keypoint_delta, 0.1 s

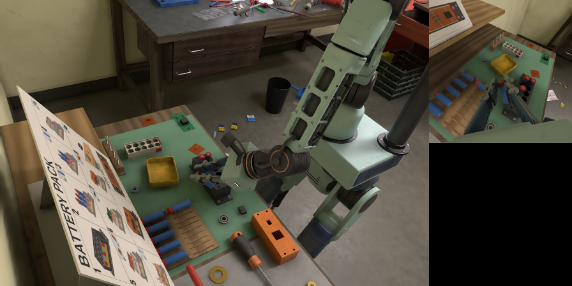R 35 674 625, -61 67 43, 29 -32 90, 17. Base. Camera 795, 7 67 74, 99 -11 0

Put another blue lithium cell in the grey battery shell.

R522504502484449549493455530 B500500500
